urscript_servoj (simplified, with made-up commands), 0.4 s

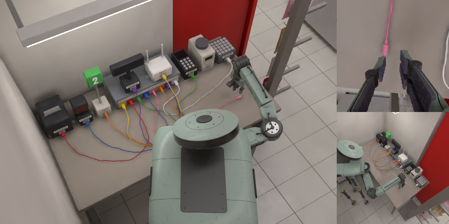R joints 81 103 -74 104 99 -100 76, 665 -233 72, 9 -10 -99, 77 64 0, 26. Torso joints 572. Base. Camera -577 99 1771, 54 2 -84, 3 -100 -1
servoj([1.4053, 1.7994, -1.2907, 1.8169, 1.7339, -1.7443, 1.3274])
rq_move(200)
set_torso([0.572])
set_base([0.000, 0.000, 0.0000])

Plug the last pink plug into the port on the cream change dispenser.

servoj([1.4441, 1.7938, -1.2942, 1.8730, 1.7472, -1.7505, 1.4870])
set_base([0.000, 0.000, 0.0001])
